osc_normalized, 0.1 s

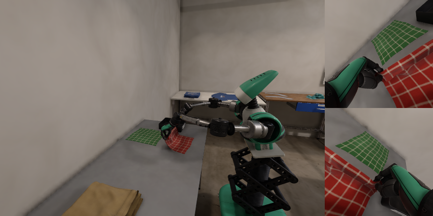R 657 -125 94, -1 1 -100, 99 -16 -1, 0, tips 16 46 122, 27 55 126, 4 53 125, -12 49 122, -27 50 109. L 695 103 95, -1 1 -100, -98 17 1, 0, tips 17 -48 121, 29 -55 126, 3 -52 125, -12 -47 122, -28 -50 109. Base. Camera 447 1224 681, 23 -93 -29, -97 -24 -1

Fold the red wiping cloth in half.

[-0.038, 0.008, -0.017, 0.005, 0.034, 0.001, 1.00, 0.000, 0.000, 0.000, 0.000, 0.000, 0.000, 0.000, 0.000, 0.000, 0.000, 0.000, 0.000, 0.000, 0.000, 0.000, -0.041, 0.008, -0.019, 0.004, 0.029, 0.003, 1.00, 0.000, 0.000, 0.000, 0.000, 0.000, 0.000, 0.000, 0.000, 0.000, 0.000, 0.000, 0.000, 0.000, 0.000, 0.000, 0.000, 0.000, 0.000]
